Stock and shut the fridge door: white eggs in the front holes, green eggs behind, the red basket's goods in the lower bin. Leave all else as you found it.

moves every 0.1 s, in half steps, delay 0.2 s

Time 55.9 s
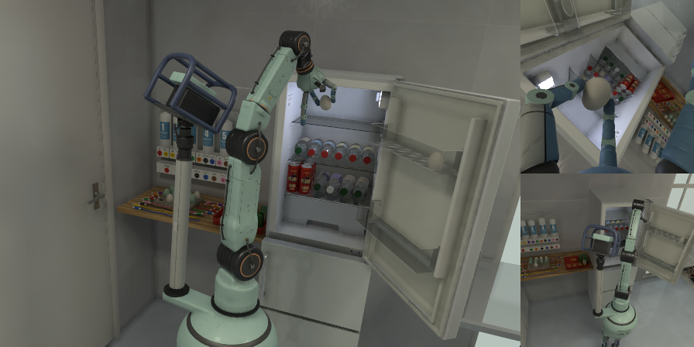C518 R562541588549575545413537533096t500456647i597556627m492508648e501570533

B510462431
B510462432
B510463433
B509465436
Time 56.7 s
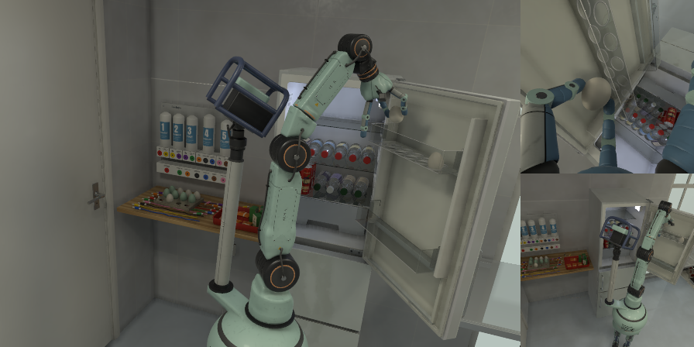C518 R607541550561575524431537563096t500456647i597556627m492508648e528570522

B505482468
B504487476
B503493485
hold
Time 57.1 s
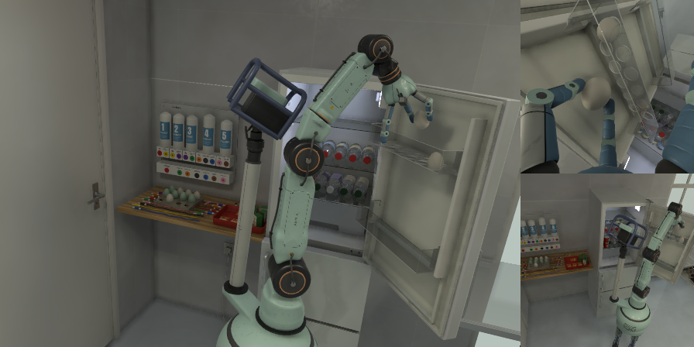C518 R618541533564575516440537571096t500456647i597556627m492508648e537570516

hold
hold
hold
hold
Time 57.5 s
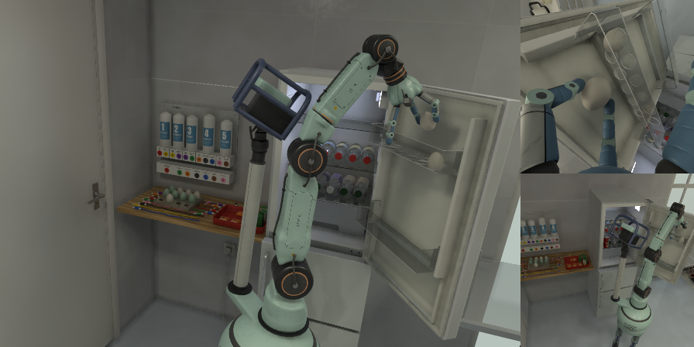C518 R620541530564575514441537572096t500456647i597556627m492508648e538570515

hold
hold
hold
hold
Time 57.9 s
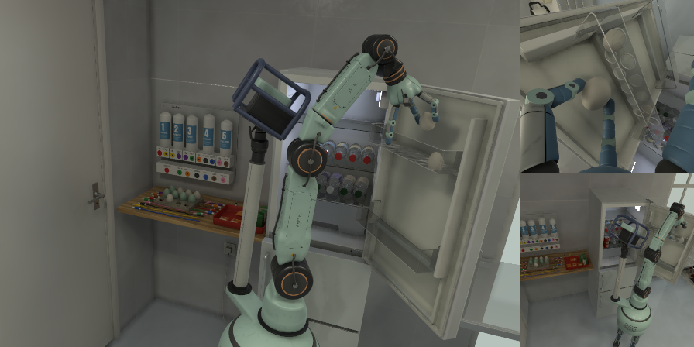C518 R620541530564575514441537572096t500456647i597556627m492508648e538570515

R517514511497500508500
R534528525495500516500
R534542523494500520500
R519548514494500522500
R502546504494500522500
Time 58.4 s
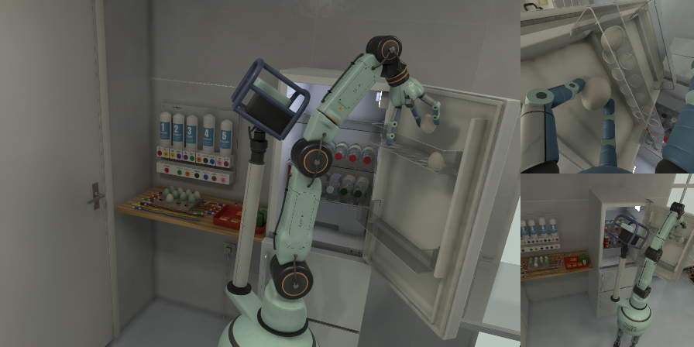C518 R623544532560579512439535572096t500456647i597556627m492508648e544570515

R496542500496500520500
R498538498496500518500
R500532498497500514500
R498530498497500512500
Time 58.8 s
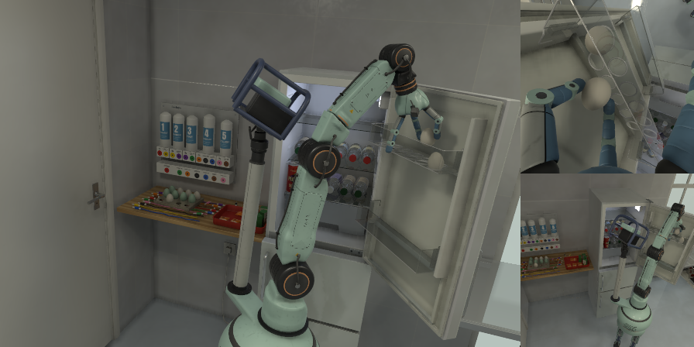C518 R625554534547588509435528570096t500456647i597556627m492508648e547571516

R496524498497500510500
R496520498497500508500
R498520498497500508500
R498518498497500506500
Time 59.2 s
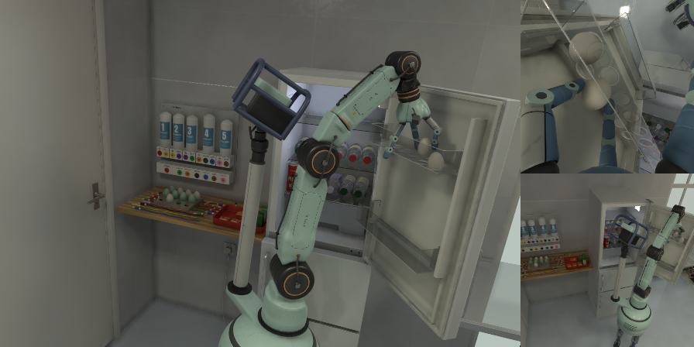C518 R624561533539592507432523570096t500456647i597556627m492508648e547570516

R498514498498500504500
R496514498500500504500
R498512498500500504500
R500508498
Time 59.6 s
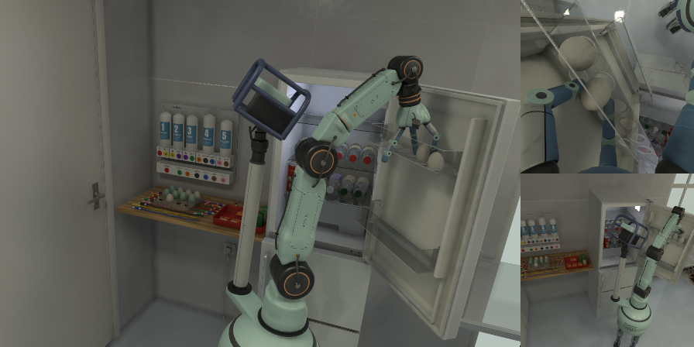C518 R624565533535594505431522569096t500456647i597556627m492508648e545570516

hold
hold
Rt500491500m498501500
Rt500487500m496502500
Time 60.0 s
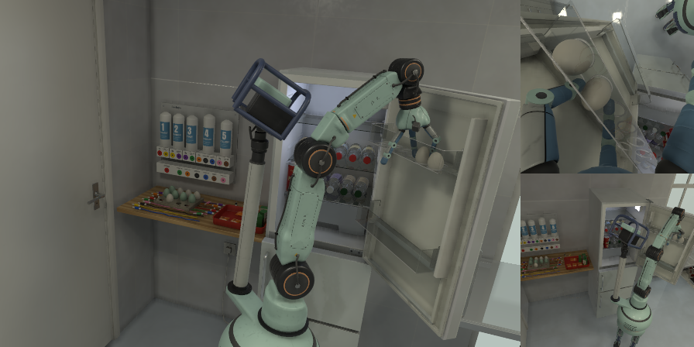C518 R624567533533594505431521569096t500456647i597556627m492508648e544570515

Rt500486500
Rt500493500
Rt500502500m500499500
Rt500505500m500498499
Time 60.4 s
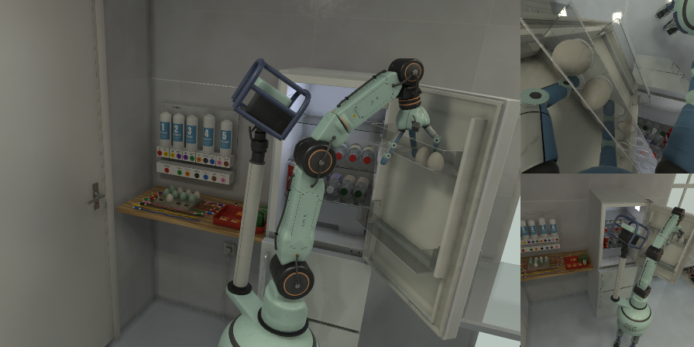C518 R624567533533594505431521569105t500445647i597556627m489510648e544570515

Rm499498499
hold
Rt500502500m499498499
Rm500499500
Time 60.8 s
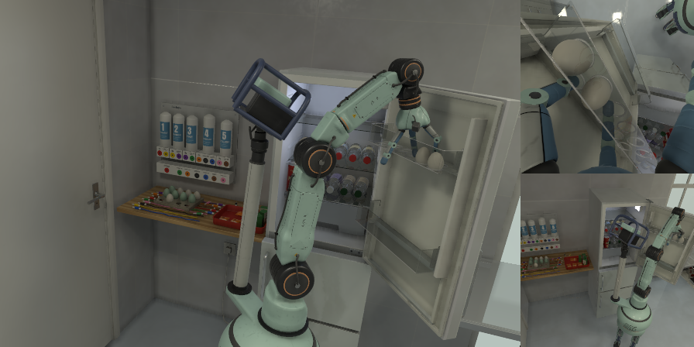C518 R624567533533594505431521569104t500447647i597556627m488509647e544570515

Rt500501500
hold
Rm501500500
Rm502500499
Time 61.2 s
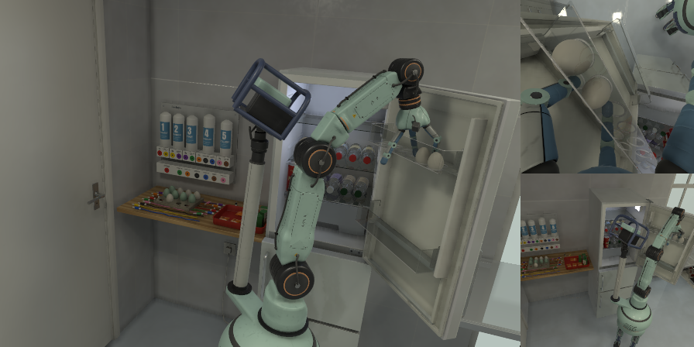C518 R624567533533594505431521569103t500448647i597556627m487508647e544570515

R500494502500500498500
R498484502500500496500
R500470502503500490500t500499500m499500500
R504458504505500484500m499500500
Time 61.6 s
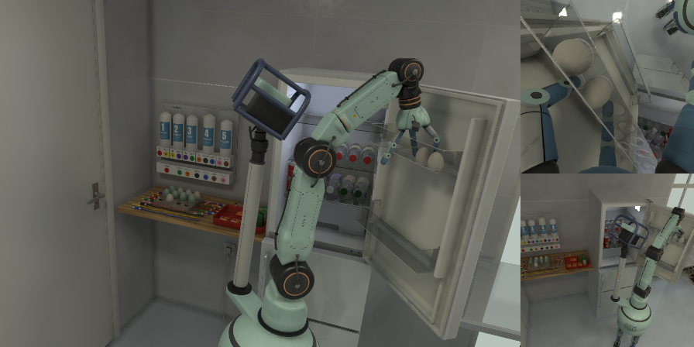C518 R624566533534594505431521569103t500448647i597556627m488508647e544570515

R505446506506500480500
R506436504506500474500m499500500
R498432500509500471500
R481432492509500469500
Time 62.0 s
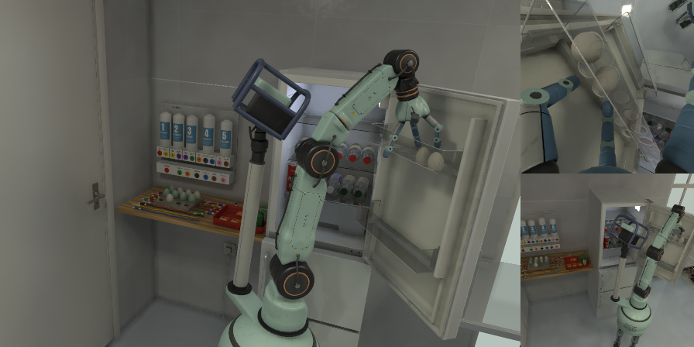C518 R625555534545589509434527570103t500448647i597556627m488508647e548571516

R465440487506500472500
R459456484504500480500
R469476489503500490500
R486492495
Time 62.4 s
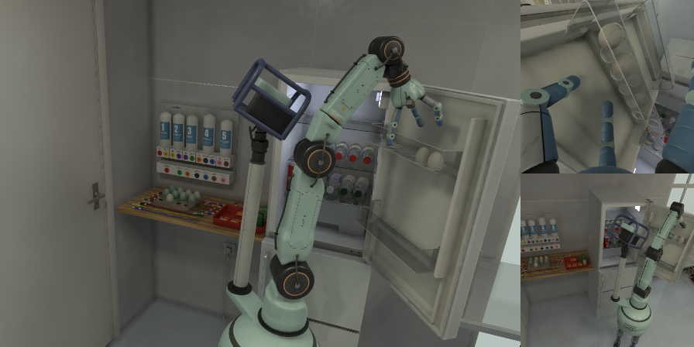C518 R621543533561578513440535572104t500448647i597556627m487508647e543570515

hold
hold
hold
Rt500498500m506496500
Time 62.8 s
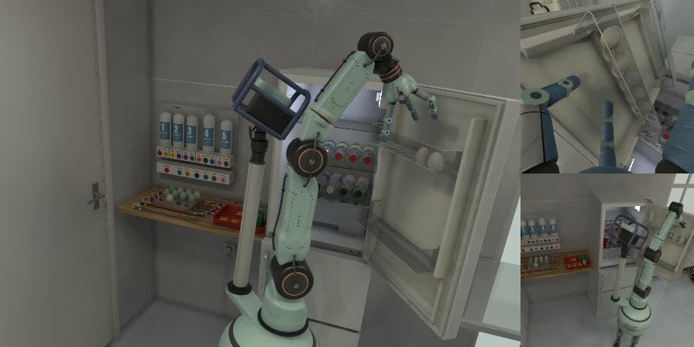C518 R617540531565575514442537572104t500448647i597556627m487508647e538570515

hold
hold
hold
hold
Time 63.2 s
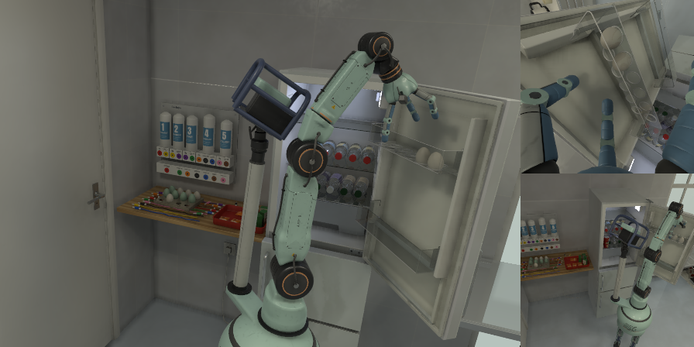C518 R617540531564575514442537572101t500446647i597556627m491505647e538570515

hold
hold
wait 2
B500501502
B500504509
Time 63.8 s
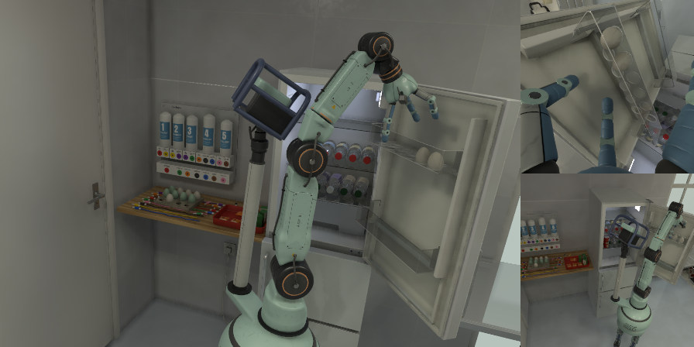C518 R618540531564575514442537572100t500446647i597556627m493504647e538570515

B499508520
B499513531
B498517540
B498521549
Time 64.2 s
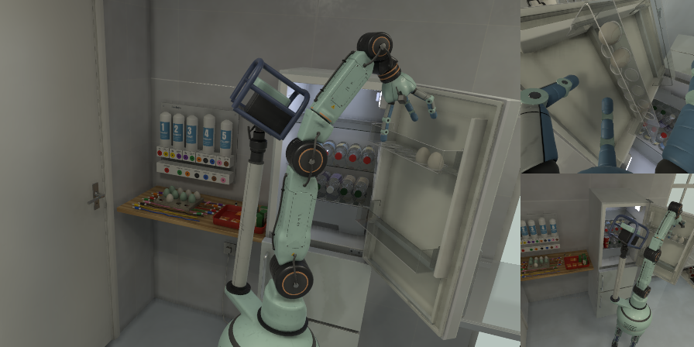C518 R616540534564575516440537571100t500446647i597556627m493504647e537570516

B497525557
B497528564
B496529569
R497498501501500498500 B496531574
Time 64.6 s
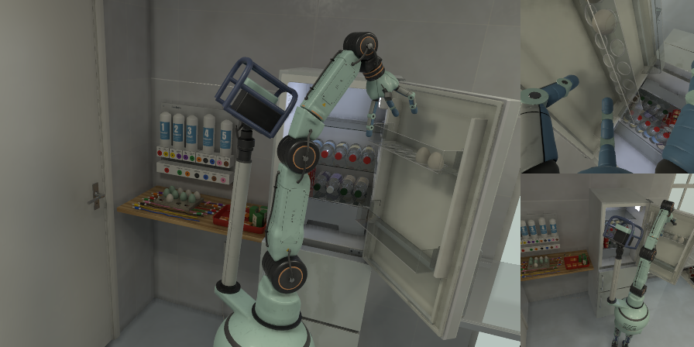C518 R605540555560575526429537560100t500446647i597556627m493504647e529570525

B496533577
B496534580
B495534580
B495534580
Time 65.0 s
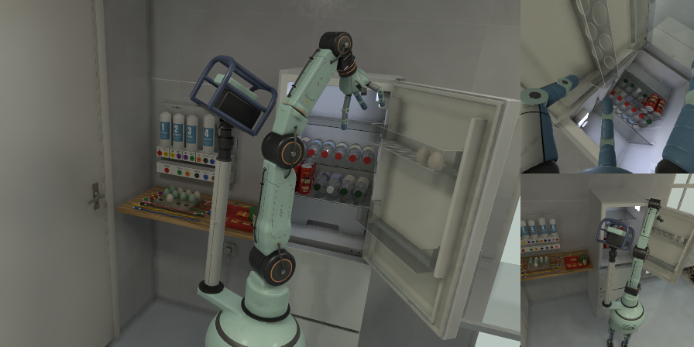C518 R588540577555575538419537545100t500446647i597556627m493504647e520570531

R501500496 B495533578
R500500497 B496531575
B496528569
B497527563
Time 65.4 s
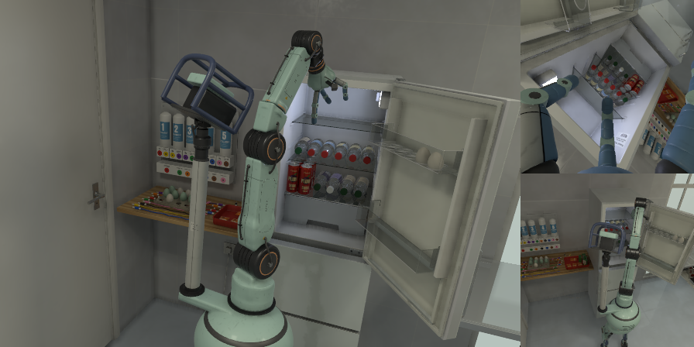C518 R561540598544575549410537524100t500446647i597556627m493504647e507570538

B497523554
B498520547
B498516539
B499512529
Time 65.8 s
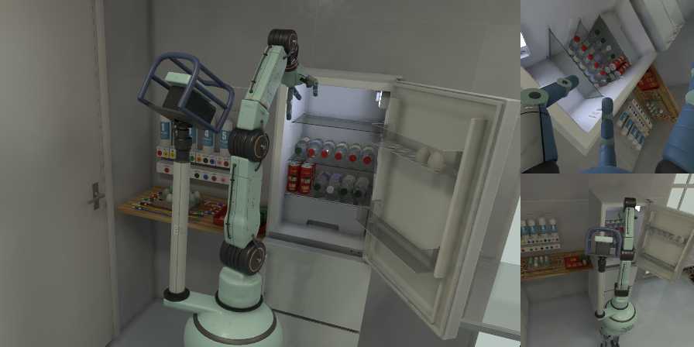C518 R537540610534575557407537507100t500446647i597556627m493504647e495570540

B500508518
B500504508
B502503503
B506505503
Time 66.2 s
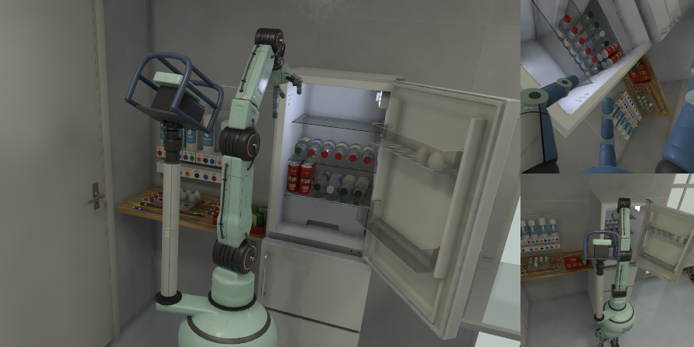C518 R525539614529575560407537498100t500446647i597556627m493504647e490570541

B511510506
B516516510
B520521513
B523525515
